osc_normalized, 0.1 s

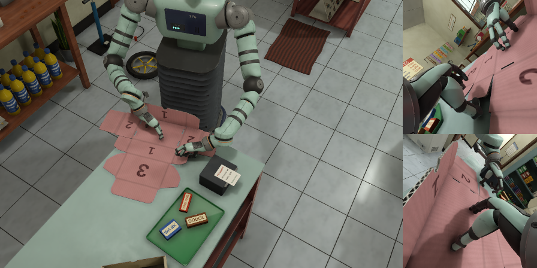R 514 -44 812, 1 2 -100, 46 89 2, 81, tips 13 -8 104, 18 86 105, 3 87 104. L 619 121 820, 23 -43 -88, -41 77 -48, 30, tips 12 -10 91, 13 -68 91, 5 -37 62. Base. Camera 1463 382 2180, -58 -13 -80, -23 97 2

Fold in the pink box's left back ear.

[0.000, 0.000, 0.000, 0.000, 0.000, 0.000, -1.00, 0.000, 0.000, 0.000, 0.000, 0.000, 0.000, 0.000, 0.000, 0.000, -0.001, -0.008, 0.031, -0.022, -0.014, 0.010, 0.30, 0.000, 0.000, 0.000, 0.000, 0.000, 0.000, 0.000, 0.000, 0.000, 0.000, 0.000, 0.000]
